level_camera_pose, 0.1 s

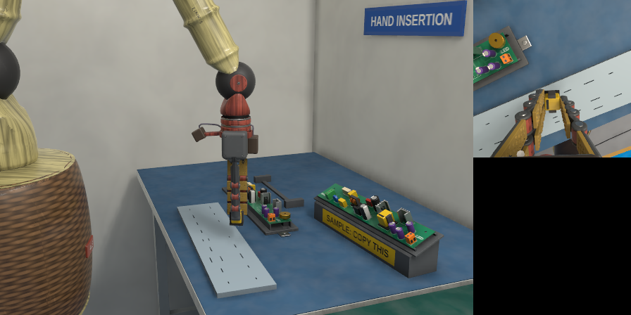R -6 383 1022, -1 100 -1, -9 -2 -100, 24. Base. Camera 466, 0 25 97, 100 2 0
R498596505499600499491498400024 B500500500

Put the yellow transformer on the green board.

R501595512499600499533500406016
